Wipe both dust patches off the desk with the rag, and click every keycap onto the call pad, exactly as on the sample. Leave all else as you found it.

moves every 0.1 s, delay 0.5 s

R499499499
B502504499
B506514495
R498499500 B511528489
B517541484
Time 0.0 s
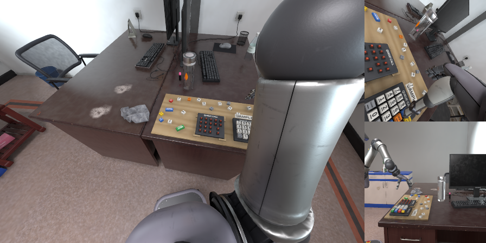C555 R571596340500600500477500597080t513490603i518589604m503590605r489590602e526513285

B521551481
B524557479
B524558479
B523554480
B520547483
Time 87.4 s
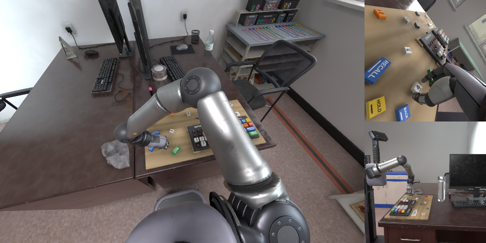C555 R472636312500600500599500516015t513520604i513558606m506537562r492534555e506547308

R500487499t500505499i501494498m500500499r500500499
R502475500t501508498i501493497m500500497r500500497
R513465504500499500500t501509498i501493498
R528462508m500500497
R550471516500498500500m500500497r500500498
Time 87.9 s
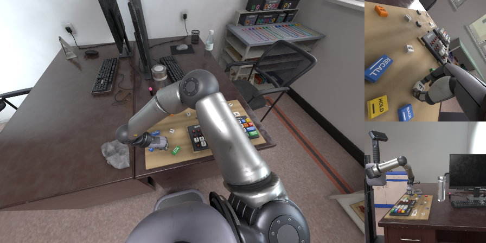C555 R472637312500600500599500516009t513523605i513552606m506537562r492534555e506548308

R567483521500497500500r500500498
R580493525500496500500
R583498526i501492498m500500497r500500498
R574502522500497500500
R559506517
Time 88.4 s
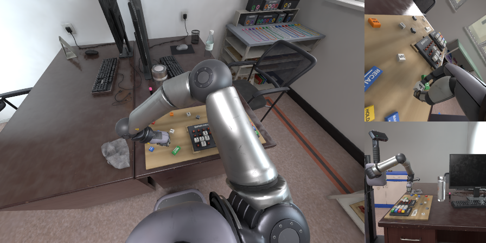C555 R476627313500600500599500517008t513524604i513552605m506537558r492534552e511542308

R537506510500498499500r500501499
R519504505500499499500
hold
hold
hold
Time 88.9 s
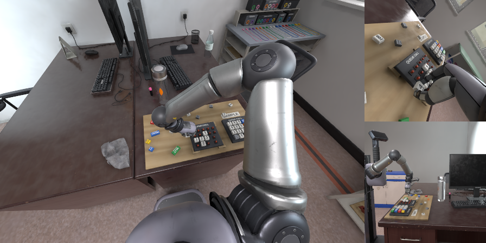C555 R507625323499600500598501522008t513524604i513552606m506537554r492534549e540535308

hold
hold
hold
hold
hold
R499504500500501500500
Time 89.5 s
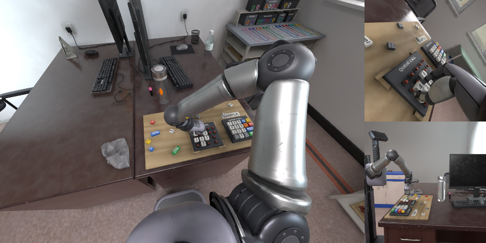C555 R512627325500600500597500522008t513524604i513552606m506537554r492535549e544535307

R499508500
R499511500
R500511499500501500500
R500508499
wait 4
Rt500504499i500496499
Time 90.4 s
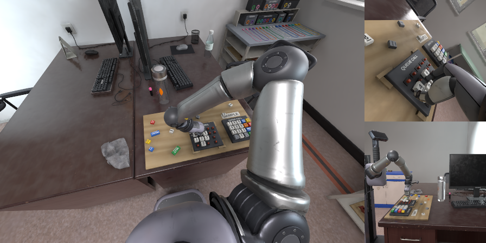C555 R512630325500600500598500521008t513524604i513552606m506537554r492535549e543537309

R499500499500501500500t500499500i500499500
Rt500498500i500501500
R499499499500500500500t500497500i500503500
R499496499t500497500i500504500
R499492500t500493500i500510499m500500502r500500502
R499484500501500497500i500510499r500499504
R497478500501501495500i500507500m500500505r500499505
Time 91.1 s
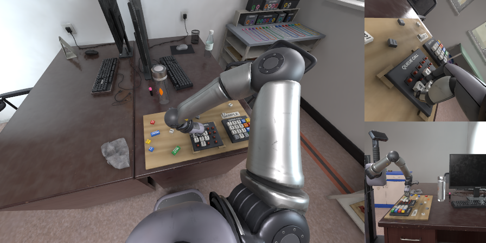C555 R512631325500600500598500521009t513522604i513553606m506537554r492535549e542537309

R484481504501507493500m499500505r500499504
R468488509501516492500m499500505r500500503
R446495517501527492500
R429500522500537492500m500500502
R425514522499538493500i500499500
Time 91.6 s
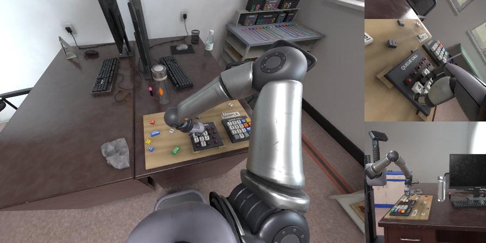C555 R512628325501600500598499521022t512516604i513563605m506537556r492534551e542535308

R432532519499534493500
R453534512499523495500
R473525506500513497500
hold
hold
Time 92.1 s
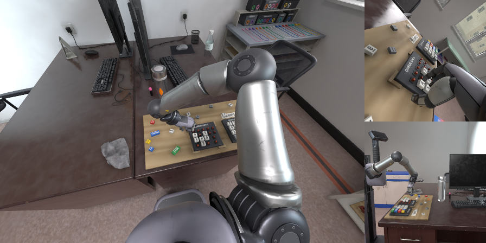C555 R497624330512599499599488492023t512514604i513565606m505537562r492534555e521543311

hold
R500500500
Rt500502500i500496500
R500505500t500505500i500494500
R500511500500499500500i500494500
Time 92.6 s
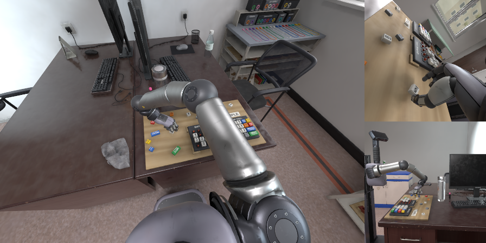C555 R482633334517598494593482467023t512514604i513564606m505537562r492534555e508558312

R500512500t500504500i500494500
R499509500t500504500i500494500
Rt500504500i500494500
R500502499t500504500i500493500
Rt500504500i500493500
Rt500502500i500496500
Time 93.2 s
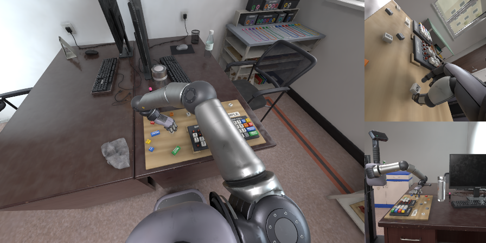C555 R482636334517598494593482468016t512518604i513558606m505537562r492534555e507559312

Rt500504499i501494498
R501501499t501508498i502492496m500500497r500500497
R500492499i501493497
R501479499t500510498i501492498
R507467498500506500500m500500497r500500498
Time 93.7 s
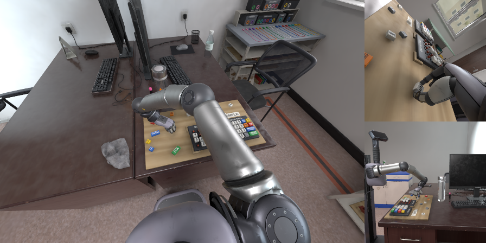C555 R482637335516599495593483468009t513521605i513551607m505537562r492534555e507560313

R516461495500513500500t501509498r500500498
R531468492500525500500
R544480490500535500500m500500497r500500498
R553491489500542500500
R558497487500546500500e563487505
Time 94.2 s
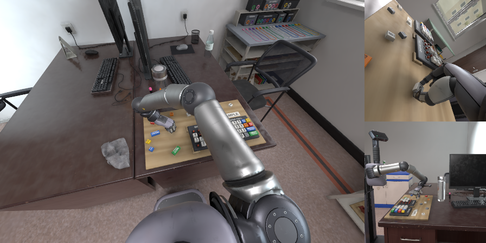C555 R482634334517598494593483468008t512522604i513550606m505537559r492534552e508557312

R559498486499547500500m500500499r500501499
R559499486499547500500
R552502487499542500500
R543506489499534500500
R528506492500523499500
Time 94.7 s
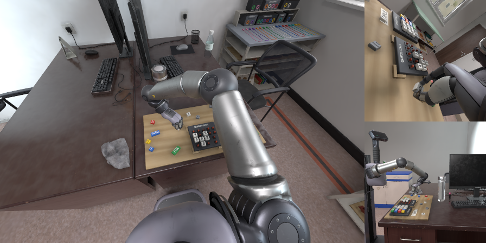C555 R495625332513599489575483436008t513522604i513550606m505537555r492534549e526549315

hold
hold
hold
hold
R501501499497501500500
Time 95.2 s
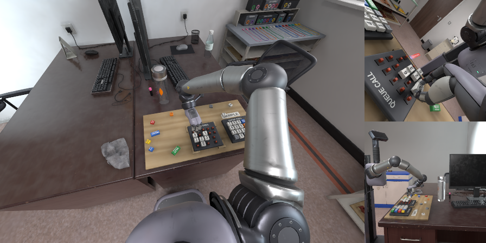C555 R515626327505599483529483406008t513522604i513550606m505537555r492535549e548547313

R501503498495502499500
R501505498494502499500
R500506499495501499500
R499507499496500499500
R499508499
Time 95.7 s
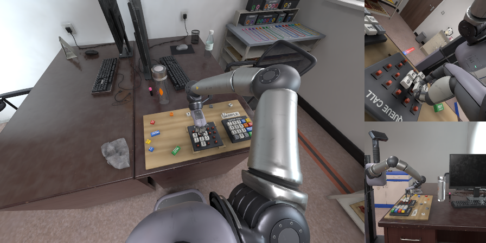C555 R518627327504598483522483404008t513522604i513550606m505537555r492535549e550547312

hold
hold
hold
hold
R499500499501501500500t501506499i501493498
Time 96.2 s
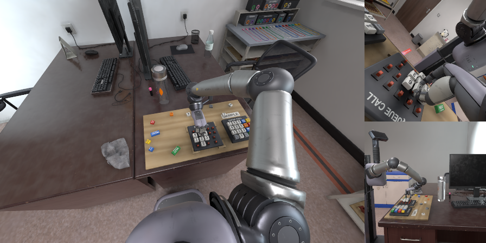C555 R518629326505597477520476405008t513522604i513550606m505537555r492535549e549551314

Rt500502500i500498500
Rt500499500i500501500
R500498499500500500500t500498500i500502500
R499496499t500497500i499504500
R499492499t500496500i499505500
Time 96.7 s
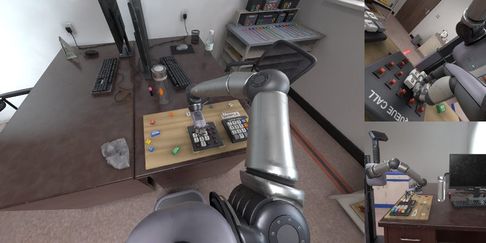C555 R518630326505597476520475405008t513522604i513550606m505537555r492535549e549551314

R499485500t500497500i499506500
R499479501t500501500
R499481501t501504500i500506500m500500502r500500501
Rt500504500i500503500r500499504
Ri500501500m500498504r500499505
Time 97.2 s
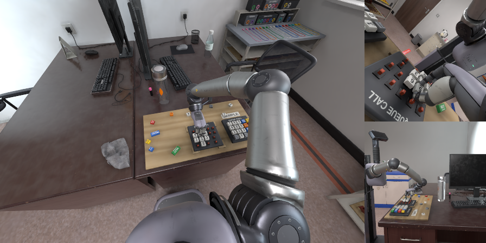C555 R518630326505597476520476405012t512519605i513551606m505537555r492535549e549551314

Rm500498504r500499504
Rr500500503
Rm500500502r500500502
R501499500501498500500t500497500i500502500
R507500506502492501500t500493500i500506500m500501501
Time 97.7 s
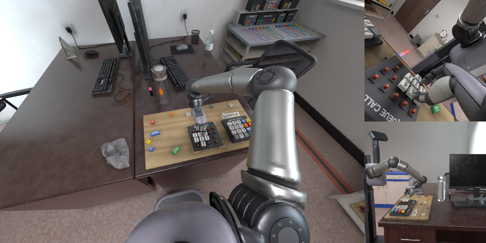C555 R518624327505597476520476405014t512521605i512558606m505536557r492534552e550548313

R515500513504483501500m500501501
R526500524506470502500m500501501
R536499534507459503500m500501502
R543499540507451504500
R547499543506448504500
R549499544505446505500
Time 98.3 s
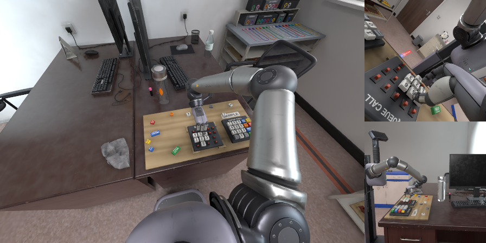C555 R519624328506597477524477406019t512517605i513562606m505535561r492534555e550548313

R550499545505446505500
R550499545504446506500
R549502544503447506500
R542517539502453507500
R534532531501462507500
